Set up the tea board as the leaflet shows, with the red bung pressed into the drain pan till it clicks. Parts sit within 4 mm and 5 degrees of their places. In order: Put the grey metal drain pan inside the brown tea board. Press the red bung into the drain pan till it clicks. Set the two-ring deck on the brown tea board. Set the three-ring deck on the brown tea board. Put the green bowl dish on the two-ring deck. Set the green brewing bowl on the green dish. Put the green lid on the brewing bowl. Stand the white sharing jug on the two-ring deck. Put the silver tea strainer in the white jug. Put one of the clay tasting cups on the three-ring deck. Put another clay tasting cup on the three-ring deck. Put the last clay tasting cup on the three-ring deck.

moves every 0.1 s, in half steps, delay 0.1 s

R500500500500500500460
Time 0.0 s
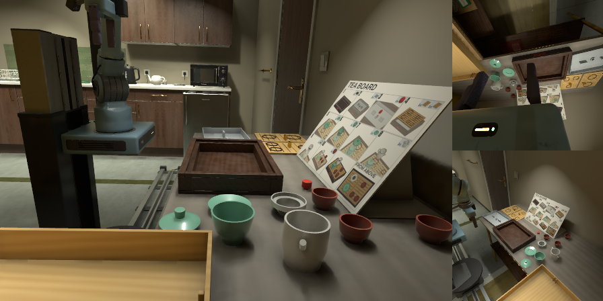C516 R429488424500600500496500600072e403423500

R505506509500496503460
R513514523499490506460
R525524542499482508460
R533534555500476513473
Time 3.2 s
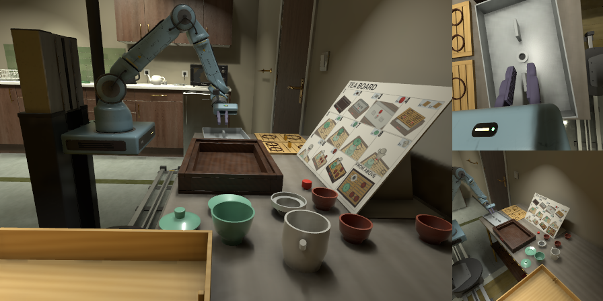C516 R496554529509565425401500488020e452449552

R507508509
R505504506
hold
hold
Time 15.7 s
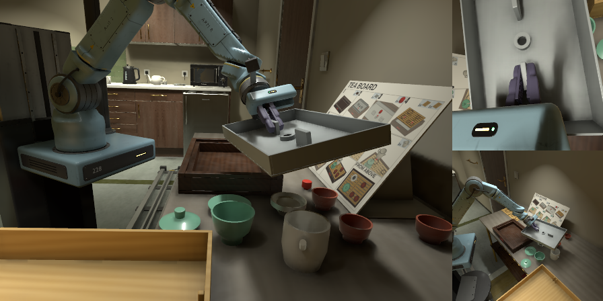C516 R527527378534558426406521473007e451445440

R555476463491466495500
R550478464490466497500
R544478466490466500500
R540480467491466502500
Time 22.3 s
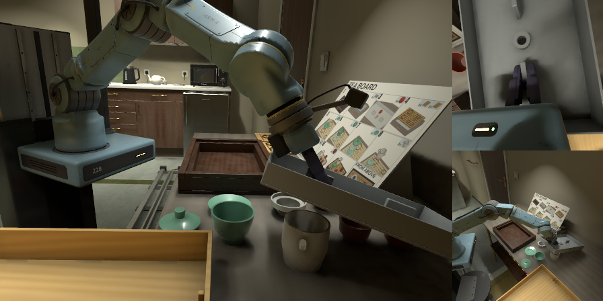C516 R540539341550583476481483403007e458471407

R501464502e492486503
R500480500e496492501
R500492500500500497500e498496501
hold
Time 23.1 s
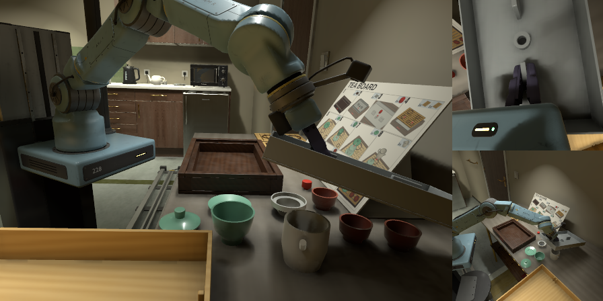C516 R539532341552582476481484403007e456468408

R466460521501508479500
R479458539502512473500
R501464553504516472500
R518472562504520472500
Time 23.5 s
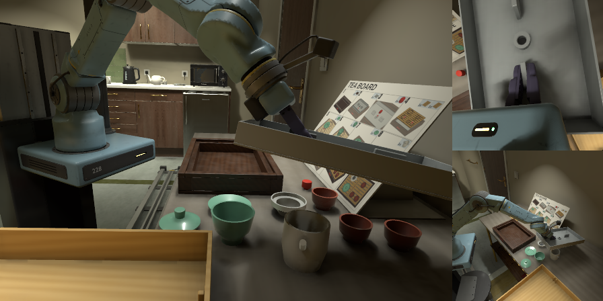C516 R532524345561574473473488405007e446455411

R522474567504522472500
R518480572506524475500
R515486575506524478500
R510494578508526481500
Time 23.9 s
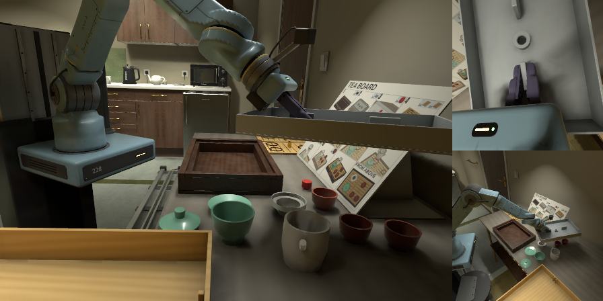C516 R536519360569562464455498411007e440447415

R505498578508528484500e502482532
R499504584509530488500e514482550
R492510585508532491500e516486553
R483518582511534494500e516488553
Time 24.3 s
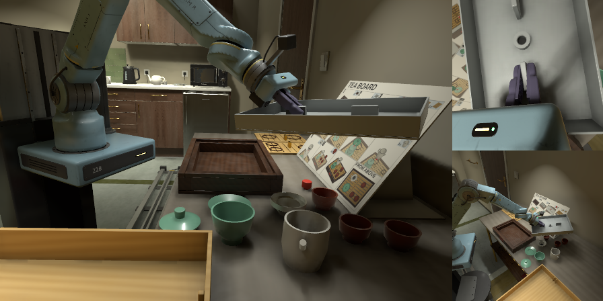C516 R537519377567557452437509423007e439442422

R477522584510532497500e516490553
R468526586508532501500e516492553
R461528586508532504500e514496550
R457532584508532507500
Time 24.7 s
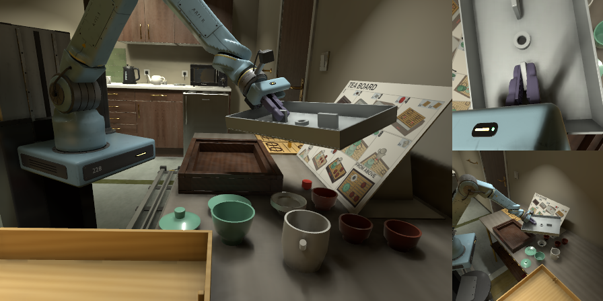C516 R531524396554560441419516443007e442440434

R453532582506530508500
R450532582505530506500
R447534585503530508500
R447536582502528509500
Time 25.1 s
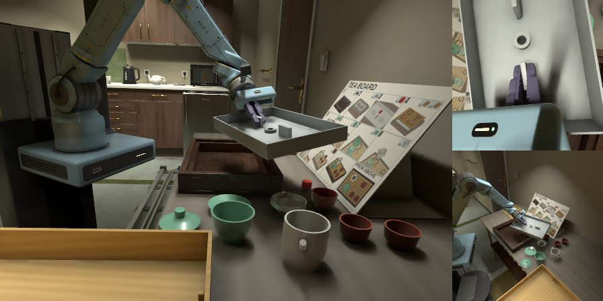C516 R520531414535566434407513465007e445439444

R446536580500526510500
R449534575497522510500
R457534572496520508500
R469536565495516506500
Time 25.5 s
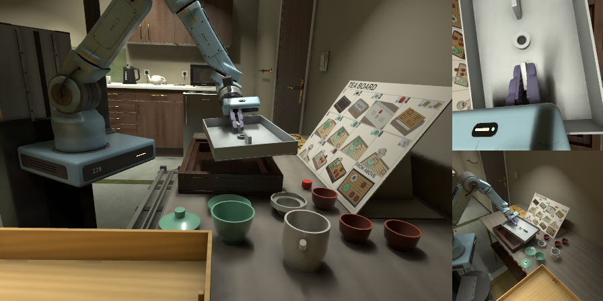C516 R508539431515568429401506485007e449442453

R479538554496512505500
R488534543497508502500
R496528531497506502500e528526514
R503522523
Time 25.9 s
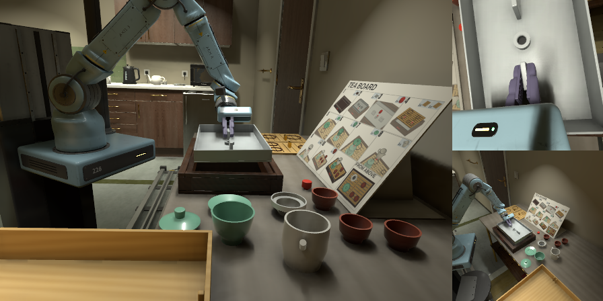C516 R502547443505567426400502495007e455447460

R504516512
R502508506
R502502503497500500500
hold
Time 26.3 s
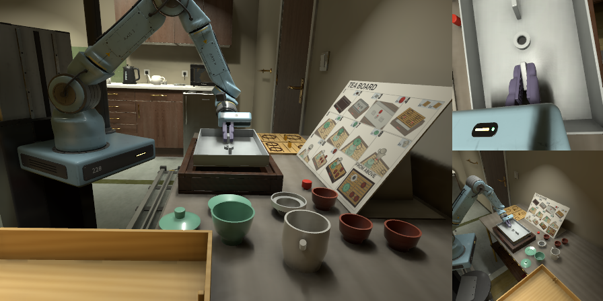C516 R502551447504567426400501496007e459450461

hold
hold
hold
hold
R497510500
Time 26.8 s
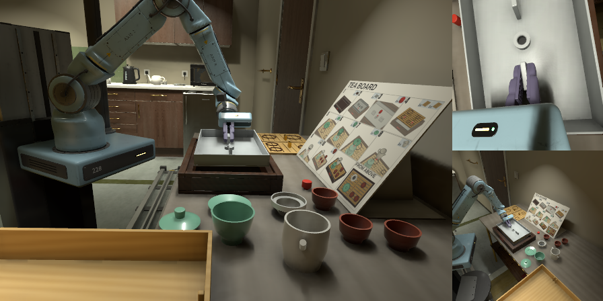C516 R503551447504566425400501496007e459450462

R497522500
R497530500498502501500
R500532500
R500532500497500502500
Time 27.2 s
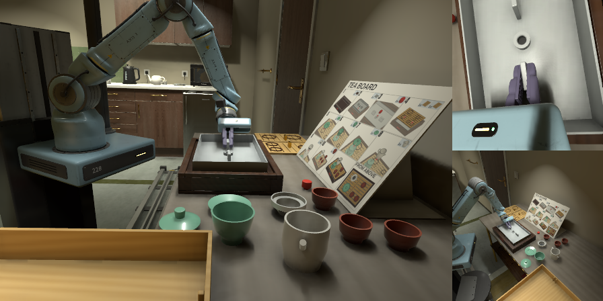C516 R502556447503566425400501497007e462453462

R500528500
R500522500
R500516500
R500512500
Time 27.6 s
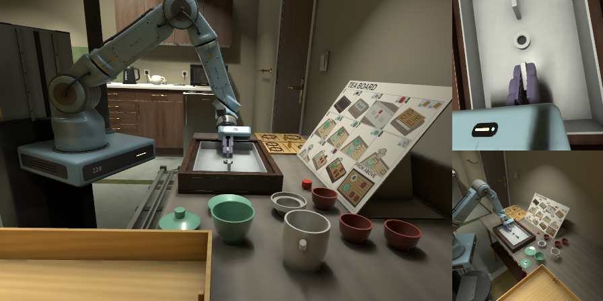C516 R502562447502566425400499497007e465458463

R500508500
hold
R498500501
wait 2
R500502500500500500527
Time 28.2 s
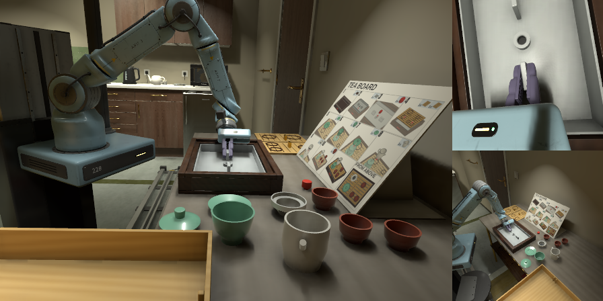C516 R502564447502566425400500497007e466460463

hold
hold
hold
hold
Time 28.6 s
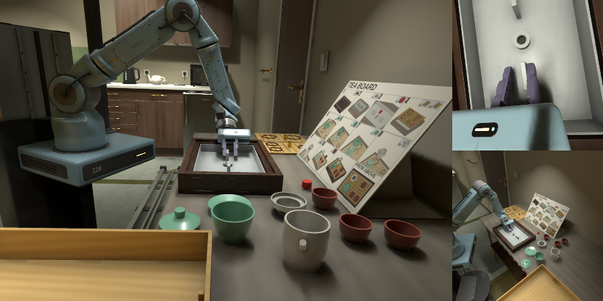C516 R502564447502566425400500497030e467460463

hold
R500500500
R497500500
R494488499
R497468500
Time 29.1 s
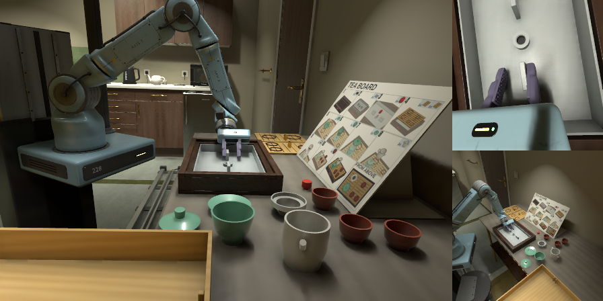C516 R502564447502566425400500497035e467460463

R502450496503502500500
R508440491508508501500
R522444480514516499500
R537464469522522498500
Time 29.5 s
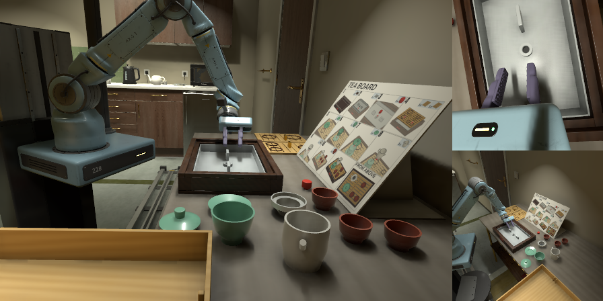C516 R503553445499569427400500501035e461453461

R545482460524526499500
R550492456525526496500
R551498458525526493500e511524439
R551502458525526493500
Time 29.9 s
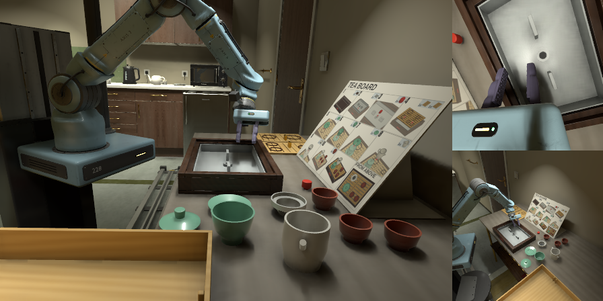C516 R513549437488581442402500520035e460452451

R550504456525526493500
R552506457524526492500
R552506457523526490500
R552506457524526489500
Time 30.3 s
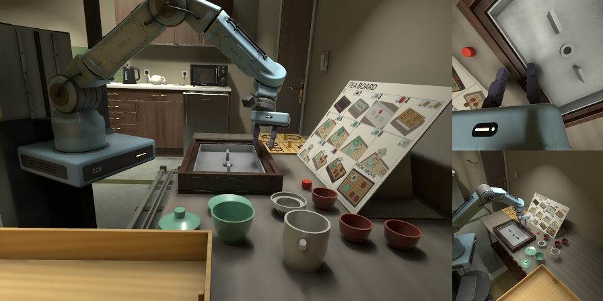C516 R524550428483591461408500539035e464459439

R551506458523524487500
R552508457520524487500
R554510458519526485500
R554510458521526484500
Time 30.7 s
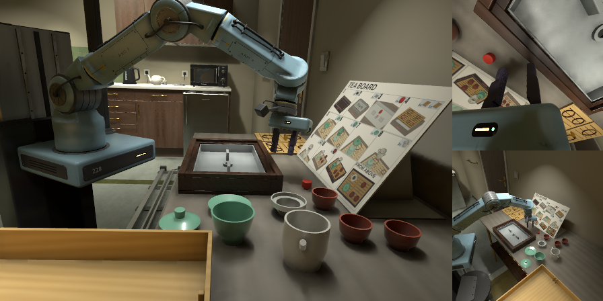C516 R536551419486597480417500556035e467469429

R551512461519524485500
R546514464516522485500
R539516472513518485500
R530516477510516487500
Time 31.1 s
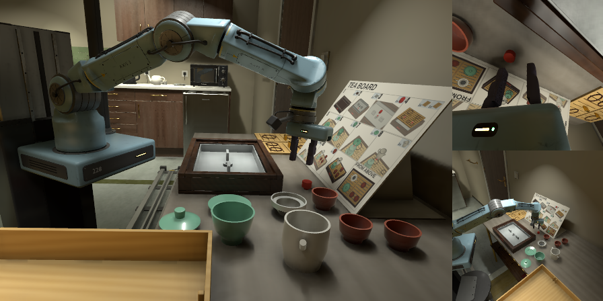C516 R547554411495600495428500570035e471481423

R521518484507512492500
R511520491
R505516496
R502508499
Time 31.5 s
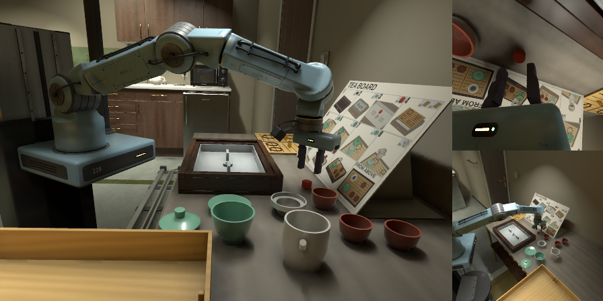C516 R551558408499600500433500574035e472487420

R500502500
hold
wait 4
R500516500
R500532500502500499500
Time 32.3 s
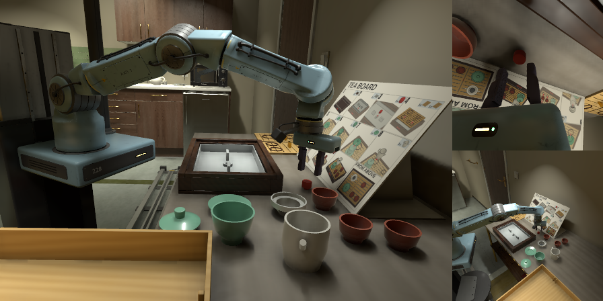C516 R551559408499600500433500574035e473488420

R502536499
R500530497
R502522499
R502518499
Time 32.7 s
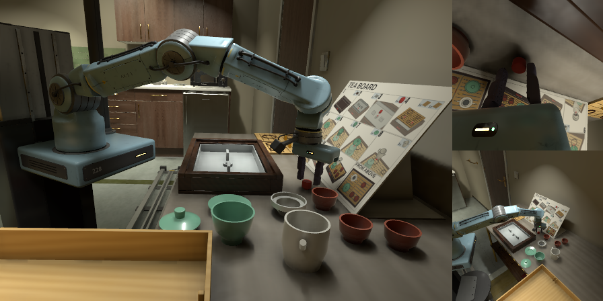C516 R551565407500600500433500574035e473492419

hold
hold
hold
R500500500500498500465
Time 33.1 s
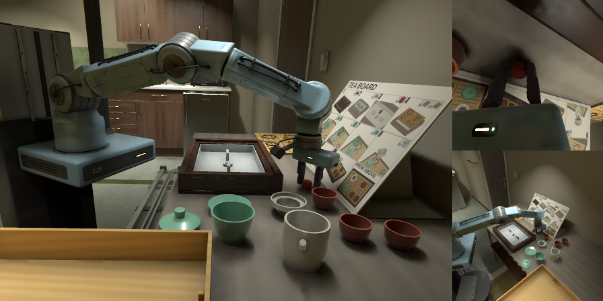C516 R551568407500600500433500574035e474493419

hold
hold
hold
hold
